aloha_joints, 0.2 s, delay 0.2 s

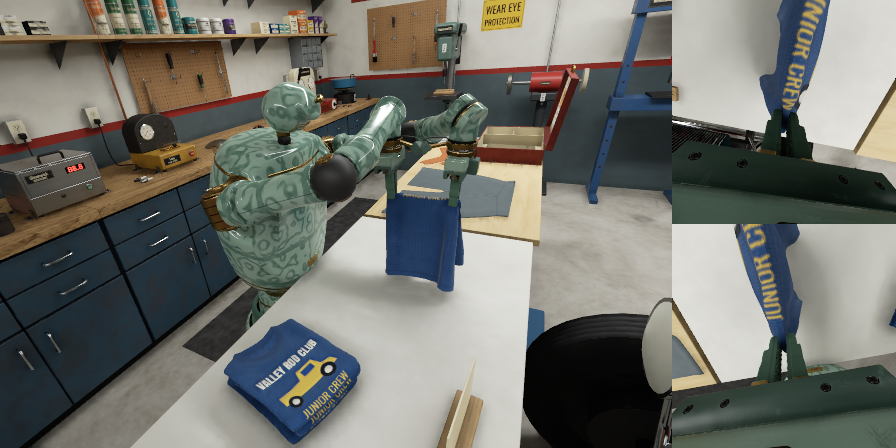R joints 120 2 -77 93 -121 128 49, 425 58 272, 5 0 -100, 0 -100 0, 8. L joints 113 9 -74 62 151 -144 -67, 590 59 271, -5 -1 -100, 0 100 -1, 8. Torso joints 239. Base. Camera 732 -768 631, -46 77 -45, 88 48 -8
[1.979, 0.162, -1.297, 1.083, 2.641, -2.521, -1.177, 0.08, 2.087, 0.033, -1.348, 1.622, -2.110, 2.228, 0.847, 0.08, 0.239, 0.000, 0.000, 0.000]

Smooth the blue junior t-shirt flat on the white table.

[2.051, 0.161, -1.362, 1.056, 2.700, -2.492, -1.211, 0.07, 2.128, 0.028, -1.336, 1.596, -2.087, 2.252, 0.824, 0.08, 0.239, 0.000, 0.000, 0.000]
